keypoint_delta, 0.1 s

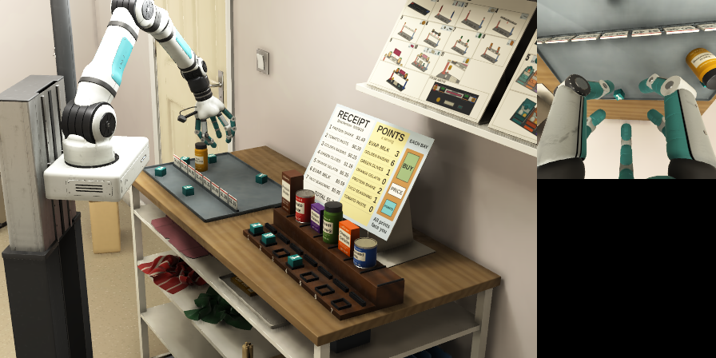R -163 832 2531, 32 95 4, 45 -19 87, 68, tips 0 -42 146, 40 -13 147, 25 34 146, -25 34 147, -40 -13 147. Base. Camera 1003, 0 36 93, 100 0 0

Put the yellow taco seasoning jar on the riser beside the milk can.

R466509554514499494496500512t500500500i500500500m500500500r500500500l500500500
